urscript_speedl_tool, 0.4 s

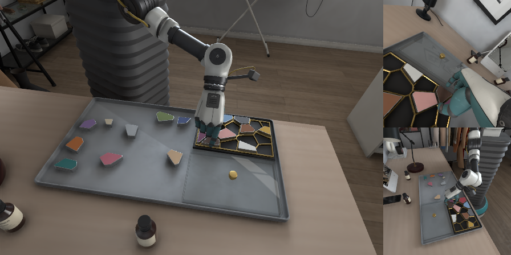R 88 501 481, 0 100 0, -15 0 -99, 30, tips 15 15 124, 15 77 125, 7 45 63, -10 43 56, -22 42 51. Base. Camera 544, 4 70 72, 100 -5 0

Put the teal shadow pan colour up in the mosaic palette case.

speedl(in_tool([-0.094, 0.041, -0.046, 0.01, 0.00, -0.25]), a=5)
rq_move(160)
set_thumb([0.000, -0.005, 0.000])
set_index([0.000, 0.006, 0.000])
set_middle([0.000, -0.002, 0.023])
set_ring([0.000, -0.005, 0.013])
set_little([0.000, -0.006, 0.016])
set_base([0.000, 0.000, 0.000])
